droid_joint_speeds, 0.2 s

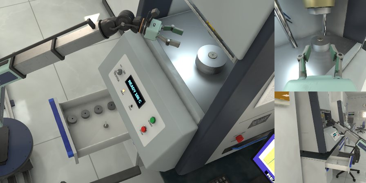R joints 7 121 209 209 -26 -41 -157, 1003 -191 752, 90 -41 -12, -42 -91 0, 60. Torso joints 410. Base. Camera 623 -1100 1712, 14 56 -81, 98 -16 6

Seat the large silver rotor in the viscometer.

[-0.05, 0.09, -0.036, -0.036, -0.02, -0.10, -0.01, 0.37, 0.000, 0.000, 0.000, 0.00]
